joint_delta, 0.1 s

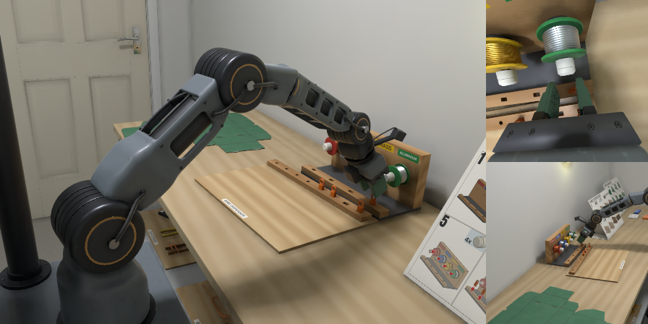R joints -11 44 75 -9 29 -164, 705 110 871, 53 3 -85, 3 -100 -2, 30. Torso joints 402. Base. Camera -4 -639 1314, 40 84 -37, 90 -43 2

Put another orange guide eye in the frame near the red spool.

R457469530441505574500 B500500500
